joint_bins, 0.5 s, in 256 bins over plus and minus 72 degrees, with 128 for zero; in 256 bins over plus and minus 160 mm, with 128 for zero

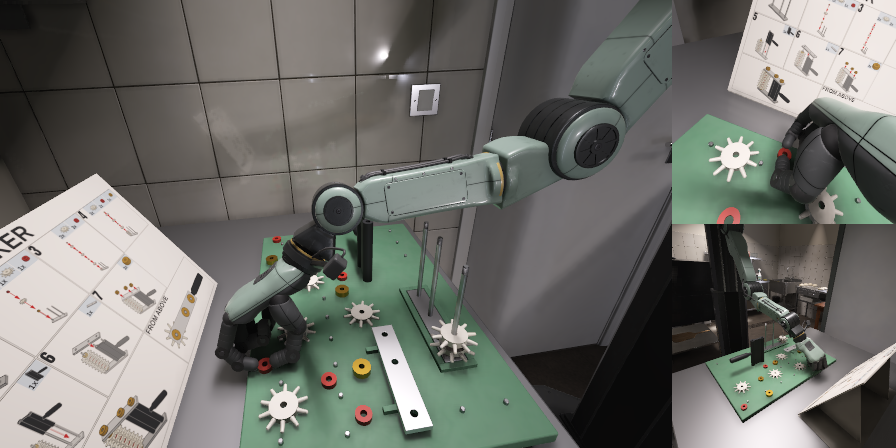R joints -7 28 55 17 -46 0, 753 164 22, -2 29 -96, 100 8 0, 6, tips 22 37 128, 25 71 131, 8 53 78, -13 50 70. Torso joints 816. Base. Camera 631 481 422, 2 -89 -46, -100 0 -4

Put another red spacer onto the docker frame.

124 110 170 111 108 156 0 128 128 128 128 128 128 128 128 128 128 128 128 128 128 128 128
